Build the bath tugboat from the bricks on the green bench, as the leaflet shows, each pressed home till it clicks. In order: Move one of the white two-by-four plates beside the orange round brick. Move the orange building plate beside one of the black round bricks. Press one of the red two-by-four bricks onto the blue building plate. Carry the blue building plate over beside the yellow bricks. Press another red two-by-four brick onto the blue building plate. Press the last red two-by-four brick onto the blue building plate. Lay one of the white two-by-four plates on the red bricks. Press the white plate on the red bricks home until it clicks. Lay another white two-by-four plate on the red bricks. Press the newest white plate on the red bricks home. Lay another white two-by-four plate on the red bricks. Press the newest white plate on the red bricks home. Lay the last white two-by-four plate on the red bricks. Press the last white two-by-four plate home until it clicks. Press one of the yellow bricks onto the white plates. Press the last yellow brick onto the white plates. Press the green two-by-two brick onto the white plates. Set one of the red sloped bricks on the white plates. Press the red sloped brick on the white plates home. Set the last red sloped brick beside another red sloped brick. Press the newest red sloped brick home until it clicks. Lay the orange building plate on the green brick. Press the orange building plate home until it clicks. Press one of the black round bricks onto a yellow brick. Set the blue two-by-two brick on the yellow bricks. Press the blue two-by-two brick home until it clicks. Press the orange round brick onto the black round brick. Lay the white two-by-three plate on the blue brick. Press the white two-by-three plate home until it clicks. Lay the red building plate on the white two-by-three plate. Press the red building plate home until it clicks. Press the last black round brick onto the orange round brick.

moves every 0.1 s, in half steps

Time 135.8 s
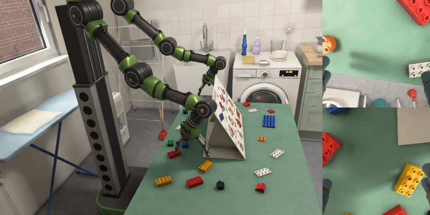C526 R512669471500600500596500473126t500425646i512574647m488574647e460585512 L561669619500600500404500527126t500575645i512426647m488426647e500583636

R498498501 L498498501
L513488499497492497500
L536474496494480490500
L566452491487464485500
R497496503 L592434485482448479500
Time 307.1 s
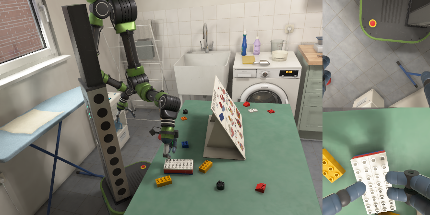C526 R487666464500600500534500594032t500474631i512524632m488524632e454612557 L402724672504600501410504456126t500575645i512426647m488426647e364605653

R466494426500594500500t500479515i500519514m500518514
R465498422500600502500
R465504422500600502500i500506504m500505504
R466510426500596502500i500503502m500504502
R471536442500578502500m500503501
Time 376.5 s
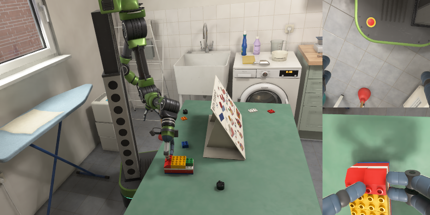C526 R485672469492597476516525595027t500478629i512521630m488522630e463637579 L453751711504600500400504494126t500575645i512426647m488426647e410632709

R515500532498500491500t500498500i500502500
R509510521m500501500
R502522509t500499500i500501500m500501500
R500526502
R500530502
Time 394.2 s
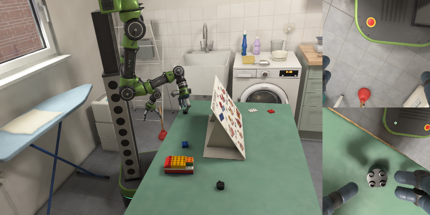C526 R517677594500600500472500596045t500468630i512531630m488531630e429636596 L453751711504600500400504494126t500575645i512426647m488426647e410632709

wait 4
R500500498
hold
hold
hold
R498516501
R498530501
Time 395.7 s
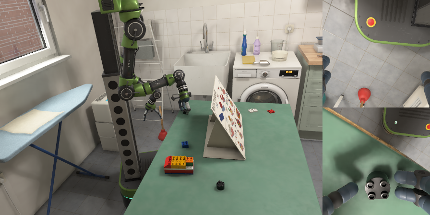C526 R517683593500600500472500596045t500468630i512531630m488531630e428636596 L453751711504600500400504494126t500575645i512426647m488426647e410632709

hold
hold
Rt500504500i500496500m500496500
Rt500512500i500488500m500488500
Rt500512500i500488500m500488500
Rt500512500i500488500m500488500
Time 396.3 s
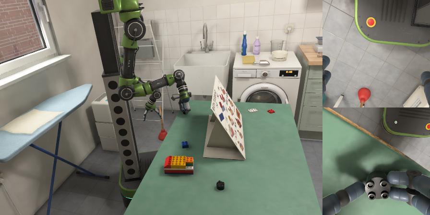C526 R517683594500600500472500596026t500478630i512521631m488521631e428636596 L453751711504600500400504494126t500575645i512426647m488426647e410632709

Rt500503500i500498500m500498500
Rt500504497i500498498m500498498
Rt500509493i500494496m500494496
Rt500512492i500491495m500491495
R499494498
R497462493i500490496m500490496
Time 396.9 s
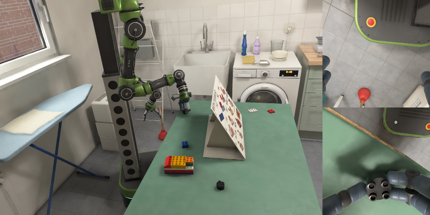C526 R517683593500600500472500596023t500481627i512521630m488521630e428636596 L453751711504600500400504494126t500575645i512426647m488426647e410632709

R496428481t500510496
R492402447502504499500
R487400407502510500500
R481422370502514500500
R477450347502516500500
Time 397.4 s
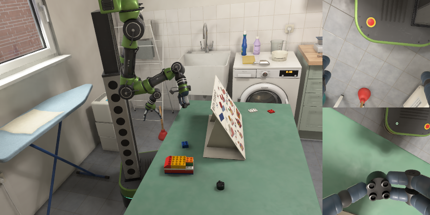C526 R515666580500600501477499597023t500481628i512521631m488521631e429636603 L453751711504600500400504494126t500575645i512426647m488426647e410632709

R475478336502516500500
R475492330502516500500
R475500330500516500500
R475502330500516500500
R473502329500516500500i500489495m500489495
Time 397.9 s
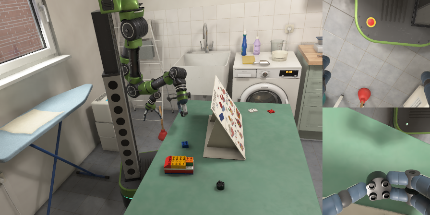C526 R511663546501600504488496599023t500481628i512521631m488521631e444639609 L453751711504600500400504494126t500575645i512426647m488426647e410632709

R473502327500516502500
R473500327500518502500
R475500328500518502500
R475500330500518500500
R475502330502516500500
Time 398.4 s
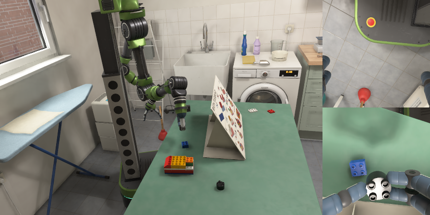C526 R505663510501600506500494600023t500481628i512521631m488521631e461639591 L453751711504600500400504494126t500575645i512426647m488426647e410632709

R475500330502516500500
R475500330502516500500
R477500330500516500500t500509496
R477504336500516500500
R481522364500514500500
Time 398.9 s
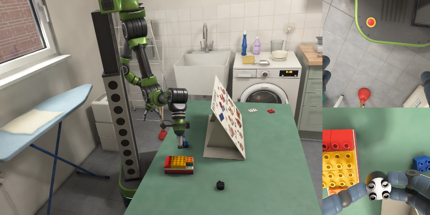C526 R500664474501600508512492599023t500481628i512521631m488521631e470631563 L453751711504600500400504494126t500575645i512426647m488426647e410632709

R484538402500510502500
R492536447
hold
R501506496
hold
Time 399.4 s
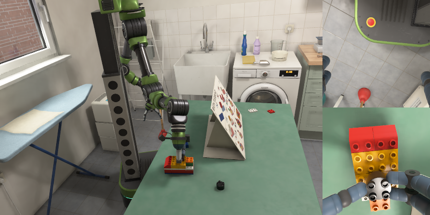C526 R498669460501600508516492598023t500481628i512521631m488521631e472625553 L453751711504600500400504494126t500575645i512426647m488426647e410632709

hold
hold
R504500501499502498500
R508498500
R510498502
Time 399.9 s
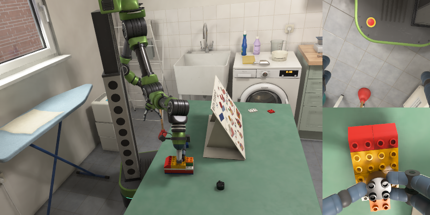C526 R499670460502600508517492598023t500481628i512521631m488521631e472625554 L453751711504600500400504494126t500575645i512426647m488426647e410632709

R506500501t500509497i500489494m500489494
R501504502
R500506502
R500506502
R500508502
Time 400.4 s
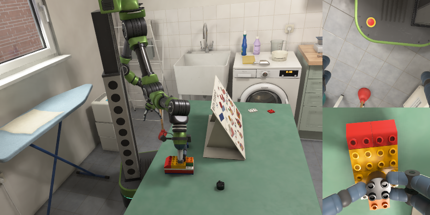C526 R500670460502600507517492598023t500480629i512521630m488521630e472625554 L453751711504600500400504494126t500575645i512426647m488426647e410632709

hold
hold
R500514502
R500522502
R500530502
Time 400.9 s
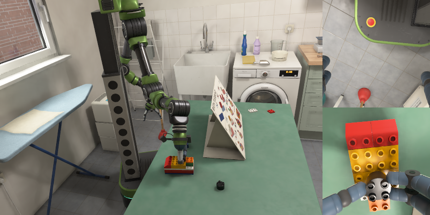C526 R500671460502600507517493598023t500481628i512521630m488521630e472625554 L453751711504600500400504494126t500575645i512426647m488426647e410632709

R500532502
R500530502t500511495i500490497m500490497
hold
hold
hold
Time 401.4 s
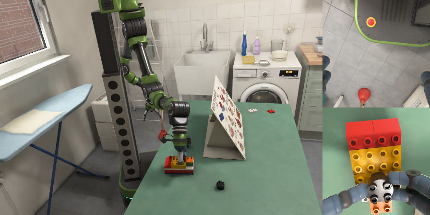C526 R500672460502600506517493598022t500483626i512522630m488522630e472625553 L453752711504600500400504494126t500575645i512426647m488426647e410632709

hold
hold
R499512504t500504499i500494499m500494499
R499500504t500501500i500499500m500499500
R499494504t500499500i500501500m500501500
R499492504t500498500i500503500m500503500
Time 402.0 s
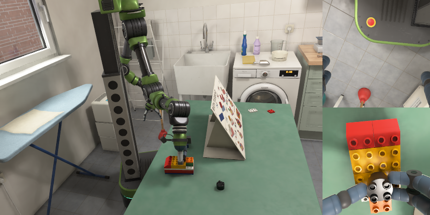C526 R500671460502600507517492598025t500481626i512523630m488523630e472625554 L453751711504600500400504494126t500575645i512426647m488426647e410632709

R499490504t500497500i500503500m500504500
R499488506t500490501i500508500m500508500
R499482504t500488502
R499478504t500491502i500505500
R500470500
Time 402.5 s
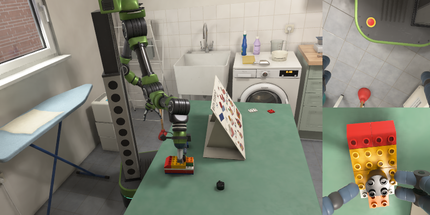C526 R500668460502600508517492598044t500469628i512531631m488531631e472625554 L453751711504600500400504494126t500575645i512426647m488426647e410632709

R499462506t500499501
R503454530498498500500t500499501
R508452563498492500500
R517464603496488501500
R521480630494484501500
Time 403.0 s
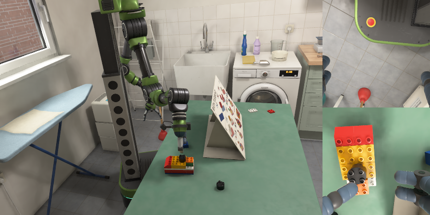C526 R502660471502600505513494599046t500468629i512531631m488531631e472628559 L453751711504600500400504494126t500575645i512426647m488426647e410632709

R525500648494482501500
R524516650494480501500
R522542641494482501500
R520568624496484501500
R514586590498488501500
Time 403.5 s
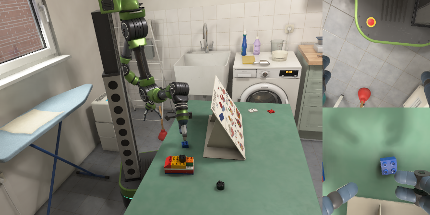C526 R506667500501600500500500600046t500468629i512531631m488531631e464638585 L453751711504600500400504494126t500575645i512426647m488426647e410632709

R510586554
R504564526500496500500
hold
hold
hold
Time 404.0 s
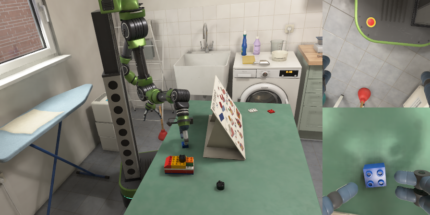C526 R507677505500600500497500600046t500468629i512531631m488531631e460639593 L453751711504600500400504494126t500575645i512426647m488426647e410632709

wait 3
R498498500
hold
R498498501
hold
hold
R496514499
R494528499500498500500
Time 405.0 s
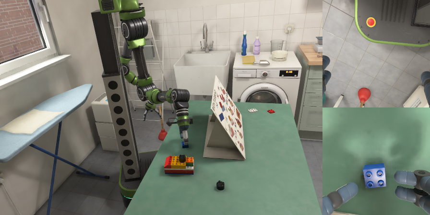C526 R507678505500600500497500600046t500468629i512531631m488531631e460639593 L453751711504600500400504494126t500575645i512426647m488426647e410632709

R494534499
R498528501
R500516502
hold
hold
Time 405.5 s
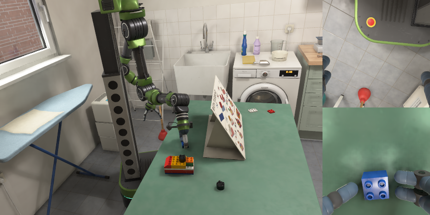C526 R507683504500600500497500600046t500468629i512531631m488531631e460639594 L453751711504600500400504494126t500575645i512426647m488426647e410632709

hold
Rt500504500i500496500m500496500
Rt500512500i500488500m500488500
Ri500488500m500488500
Rt500512500i500488500m500488500
Rt500501499i500499499m500499499
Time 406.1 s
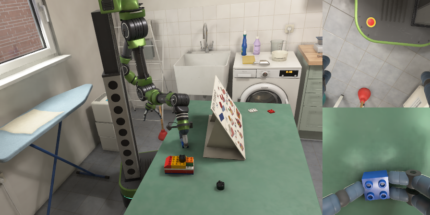C526 R507683504500600500497500600027t500477630i512522631m488522631e459639594 L453751711504600500400504494126t500575645i512426647m488426647e410632709

Rt500506495i500496497m500497497
Rt500512492i500492495m500493495
Rt500513492i500491495m500491495
R498494500t500513494i500489496m500490496
R499468498
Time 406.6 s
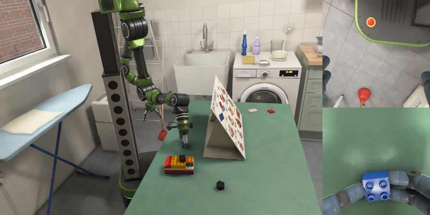C526 R507683504500600500497500600026t500479627i512522630m488522630e459639594 L453751711504600500400504494126t500575645i512426647m488426647e410632709

R496438491t500512495
R488408472500504500500i500489495
R478394447502508500500
R466402416502512500500
R457422393504516501500
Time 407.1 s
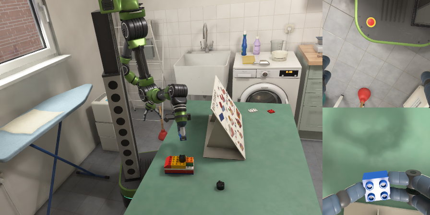C526 R504666497500600501500499600026t500479628i512522630m488522630e464638585 L453751711504600500400504494126t500575645i512426647m488426647e410632709

R451452377504518499500
R449476369504518499500
R445494366504518501500
R448508373504518501500
R461532406502514500500
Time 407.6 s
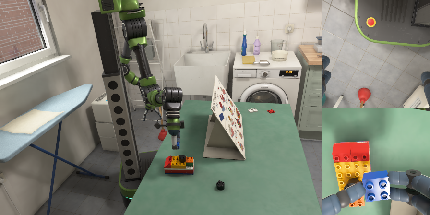C526 R493661469501600505513495599026t500479628i512522630m488522630e468630562 L453751711504600500400504494126t500575645i512426647m488426647e410632709

R476552445
R490548481
R497528497
hold
hold
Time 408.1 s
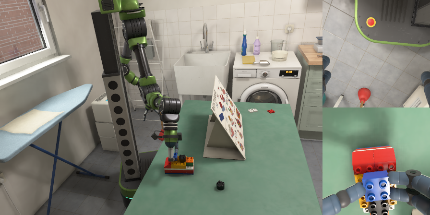C526 R490668462501600505517495598026t500479628i512522630m488522630e468628558 L453751711504600500400504494126t500575645i512426647m488426647e410632709

hold
R506502499498502501500
R511504498498504501500
R511504498
R506502499
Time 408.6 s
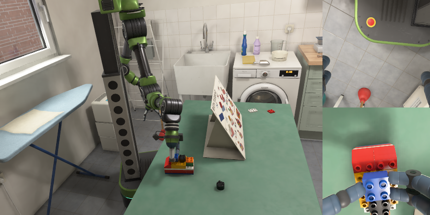C526 R492669462500600504518496598026t500479628i512522630m488522630e469628558 L453751711504600500400504494126t500575645i512426647m488426647e410632709

R504504501
R501506502
R500506502
R499506504
hold
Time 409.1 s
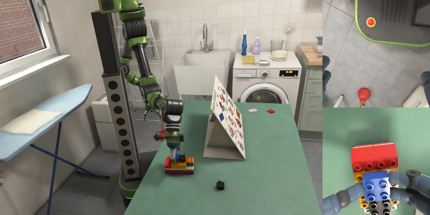C526 R492670462500600504518496598025t500479628i512522630m488522630e469628558 L453751711504600500400504494126t500575645i512426647m488426647e410632709

hold
R499516504
R499524504
R499532504
R499540504t500511496m500490497
R499540504t500512494i500490497
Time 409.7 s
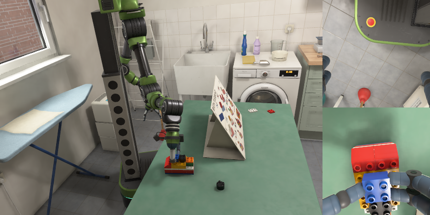C526 R492670462501600502518498598025t500480627i512522628m488522629e469628558 L453752712504600500400504494126t500575645i512426647m488426647e410632709

hold
hold
hold
hold
R499512504
R499498506
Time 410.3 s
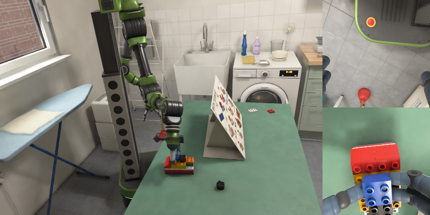C526 R492671462501600503518497598025t500480626i512522629m488523629e469628558 L453752712504600500400504494126t500575645i512426647m488426647e410632709

R495494505500500500500
R489494504498500500500
R489494504
hold
hold
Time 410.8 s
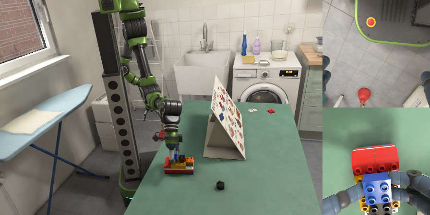C526 R491670462501600502518498598025t500480627i512522630m488523630e468629559 L453751711504600500400504494126t500575645i512426647m488426647e410632709

hold
hold
R504500501
R506498501502500499500
R505500503
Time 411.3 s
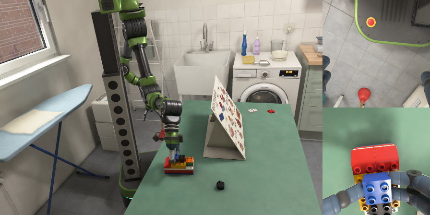C526 R491671462501600503518497598025t500480627i512522630m488523630e468629559 L453751711504600500400504494126t500575645i512426647m488426647e410632709

R503500503
R501502502
R500504500
R500506502
R500506502
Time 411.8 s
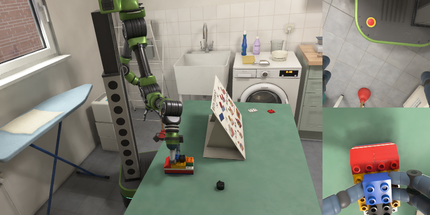C526 R492671462501600503518496598025t500480627i512522630m488523630e468628558 L453751711504600500400504494126t500575645i512426647m488426647e410632709

R500506502
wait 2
R500504502t500506498i500494498m500494498
R500500502t500499500i500499500m500499500
R500496502t500498500i500501500m500501500
R500490502t500497500i500503500m500503500
R499468506496500501500t500497500i500504500m500504500
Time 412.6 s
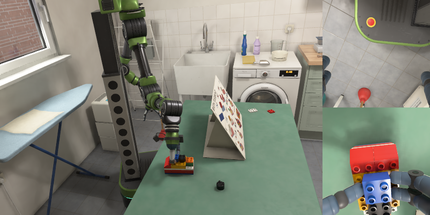C526 R492671462501600504518496598031t500477627i512525630m488525631e468629558 L453751711504600500400504494126t500575645i512426647m488426647e410632709

R500450510493500503500t500497500i500504500m500504500
R500454510493500503500t500497501
R500472508t500497501m500501500
Rt500497502
hold
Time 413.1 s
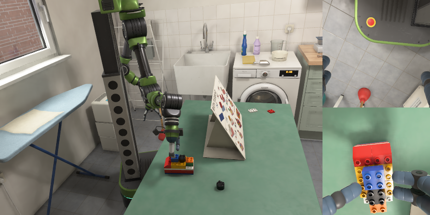C526 R492664463500600500518500598038t500472628i512528630m488528631e469629560 L453751711504600500400504494126t500575645i512426647m488426647e410632709

Rt500498501
hold
Rt500508500i500492500m500492500
Rt500511500i500488500m500488500
Rt500512500i500488500m500488500
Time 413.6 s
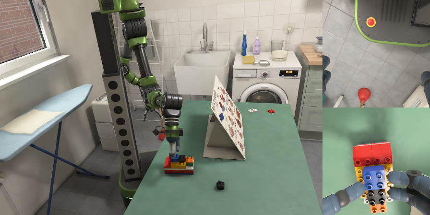C526 R492664463500600500518500598024t500479629i512520631m488520631e469629560 L453751711504600500400504494126t500575645i512426647m488426647e410632709

Rt500511500i500488500m500489500
Rt500504498i500497498m500497498
Rt500502500i500498500m500497500
Rt500503499i500498499m500497499
Rt500509496i500493498m500493498
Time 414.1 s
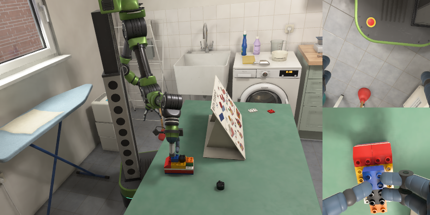C526 R492664463500600500518500598008t500487628i512513630m488512630e469629560 L453751711504600500400504494126t500575645i512426647m488426647e410632709

Rt500501500i500499500m500499500
Rt500505498i500496499m500496499
R500502502t500497503i500501502m500501502
R500510502
R500518502
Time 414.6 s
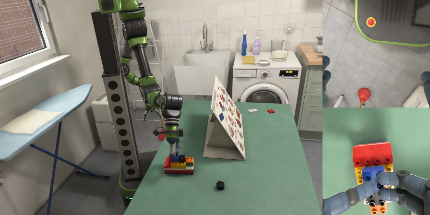C526 R492665463500600500518500598004t500489629i512511630m488510631e469629560 L453751711504600500400504494126t500575645i512426647m488426647e410632709

R500524502t500498501
R500528502
R499536504500500500500t500498502
R499534504
R499534504t500497503
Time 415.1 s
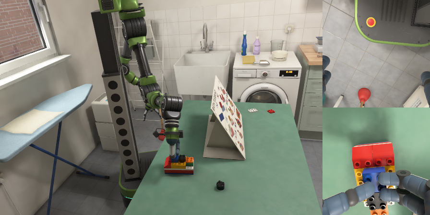C526 R492667463501600498518502598004t500490627i512511630m488511630e468629560 L453752712504600500400504494126t500575645i512426647m488426647e410632709

R499530504t500497504m500501501
R499520504t500497503i500501501
R499508504t500499501i500499500m500499500
R499496504t500502500i500498499m500498499
R499480504i500497499m500497499
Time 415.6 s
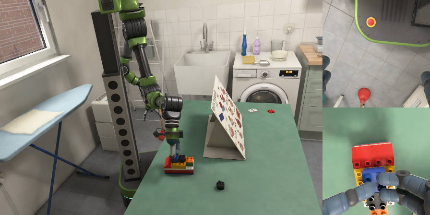C526 R492667463500600500518500598002t500490627i512510629m488510629e468629560 L453751711504600500400504494126t500575645i512426647m488426647e410632709

R499458504
R500450502t500497503i500502502m500502502
hold
R500484502t500497502
hold
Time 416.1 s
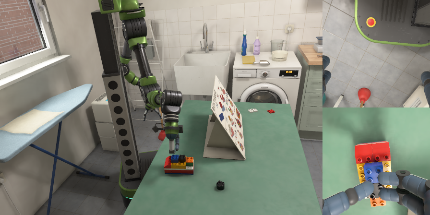C526 R492660463500600500518500598005t500488630i512511631m488511631e469629559 L453751711504600500400504494126t500575645i512426647m488426647e410632709

hold
hold
R507464516499500498500t500496500i500504500m500504500
R515430532t500488500i500513500m500512500
R534394555495498495500t500481500i500518500m500518500
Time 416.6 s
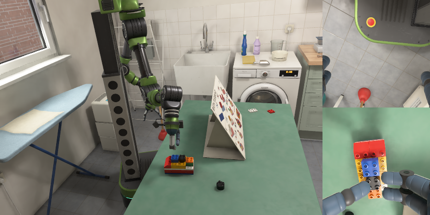C526 R494654465501600499518501598019t500481630i512518631m488517631e469629559 L453751711504600500400504494126t500575645i512426647m488426647e410632709

R550382576495496495500i500516500m500516500
R567378590495492497500
R578382595495488497500
R588388595494484499500
R599396595494480499500
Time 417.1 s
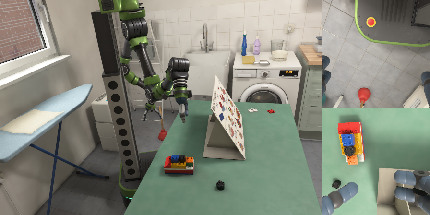C526 R509629483504600494511506599045t500468630i512531631m488530631e475629563 L453751711504600500400504494126t500575645i512426647m488426647e410632709

R606406597494476501500
R614416599493474503500
R620426600495472503500
R626438602497474503500
R628448602498474501500
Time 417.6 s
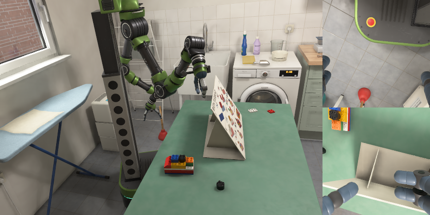C526 R534613504504599490492510599045t500468630i512531631m488531631e489626565 L453751711504600500400504494126t500575645i512426647m488426647e410632709

R629460607498476501500
R626470610500476502500
R623480615501478502500
R620492619502482500500
R615502624504484501500
